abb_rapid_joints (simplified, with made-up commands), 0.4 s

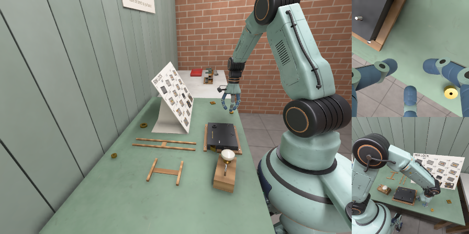R joints 69 27 109 16 51 9, 163 -394 89, 2 18 -98, 2 -98 -18, 38, tips 0 -27 147, 23 13 146, -23 13 147. Torso joints 274. Base. Camera 290 495 524, 20 -85 -49, -98 -20 -6
MoveAbsJ [68.6,27.2,109.1,15.9,51.2,9.0], v10, fine, tool0;
g_MoveTo 37.7;
Set_thumb [0.0,-27.0,146.6];
Set_index [23.0,13.3,146.4];
Set_middle [-23.4,13.4,146.9];
Set_torso [274.2];
Set_base [0.0,0.0,0.0];

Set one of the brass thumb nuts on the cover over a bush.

MoveAbsJ [70.2,29.0,105.8,14.4,49.9,9.3], v100, fine, tool0;
g_MoveTo 38.0;
Set_thumb [0.0,-27.2,146.6];
Set_index [22.9,13.7,147.1];
Set_middle [-23.7,13.6,147.0];
Set_base [-0.1,-0.1,0.0];
